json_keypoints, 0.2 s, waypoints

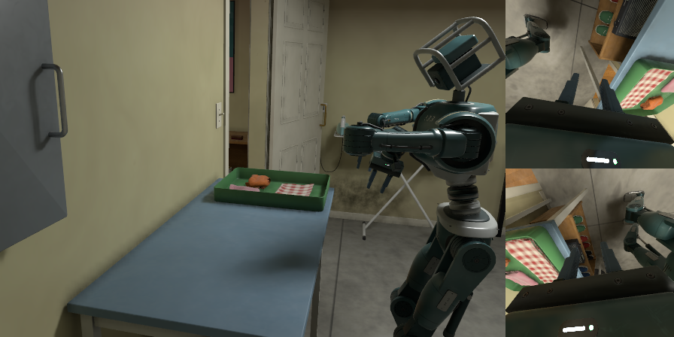R 308 -293 111, 17 18 -97, -98 0 -17, 39. L 270 12 113, 28 -18 -94, 96 3 28, 40. Base. Camera 363 1588 561, 22 -94 -25, -97 -23 2
{"right": {"points": [288.0, -315.0, 226.9, 337.8, -293.5, 115.8, 279.2, -293.2, 105.5]}, "left": {"points": [236.0, 33.4, 226.2, 298.3, 13.0, 121.4, 241.0, 11.2, 104.7]}, "base": [0.0, 0.0, 0.000]}

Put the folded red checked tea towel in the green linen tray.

{"done": true}
